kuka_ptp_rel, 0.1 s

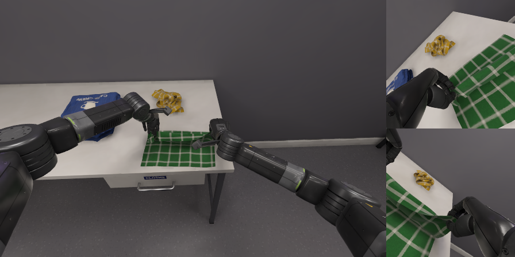R joints 44 29 -64 92 -5 -57 69, 598 -117 926, 44 1 -90, 90 3 44, 0, tips 15 44 122, 21 55 125, 4 55 124, -13 51 122, -28 53 109. L joints 76 23 -93 60 64 -53 41, 627 137 914, -15 1 -99, -98 11 15, 0, tips 16 -44 122, 21 -57 125, 4 -54 124, -13 -51 121, -28 -54 109. Torso joints 390. Base. Head -3 45. Camera 75 -4 1485, 71 -4 -71, -5 -100 0

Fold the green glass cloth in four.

R: PTP_REL {A1 -1.06, A2 0.10, A3 -0.05, A4 0.78, A5 -0.96, A6 -0.55, A7 0.60}
L: PTP_REL {A1 -0.28, A2 -0.25, A3 0.05, A4 -0.45, A5 1.02, A6 -1.10, A7 -0.81}
